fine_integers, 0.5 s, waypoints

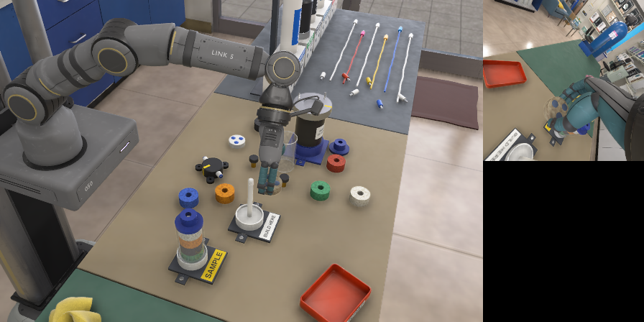R 605 0 215, 0 0 -100, 10 -100 0, 40, tips 13 12 104, 18 65 105, 3 64 105. Base. Camera 776 -621 830, -26 70 -66, 93 36 1
60549,-16,21456,31359,1540,-8,3995,1271,1196,10430,1768,6469,10520,341,6432,10513,0,0,0

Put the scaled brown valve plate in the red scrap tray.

60587,-35,21443,31335,1545,64,2542,1364,2860,10139,1698,5330,10319,394,5714,10340,69,-8103,-13
